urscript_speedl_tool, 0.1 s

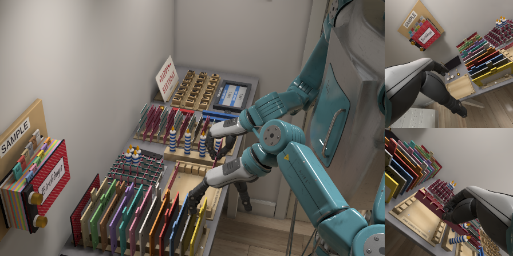R 100 869 1110, -13 99 8, -97 -14 21, 0, tips 15 42 124, 23 54 125, 7 54 125. L 87 749 777, 0 100 0, 100 0 0, 96, tips 15 12 123, 21 -106 124, 4 -106 125. Base. Camera 1016, 2 57 82, 100 -3 0

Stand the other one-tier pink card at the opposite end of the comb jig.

speedl(in_tool([0.033, -0.023, 0.144, 0.00, 0.00, 0.00]), a=5) # right
rq_move(254) # right
set_thumb([0.000, 0.000, 0.000]) # right
set_index([0.000, 0.000, 0.000]) # right
set_middle([0.000, 0.000, 0.000]) # right
speedl(in_tool([0.000, 0.000, 0.000, 0.00, 0.00, 0.00]), a=5) # left
rq_move(0) # left
set_thumb([0.000, 0.000, 0.000]) # left
set_index([0.000, 0.000, 0.000]) # left
set_middle([0.000, 0.000, 0.000]) # left
set_base([0.000, 0.000, 0.00])
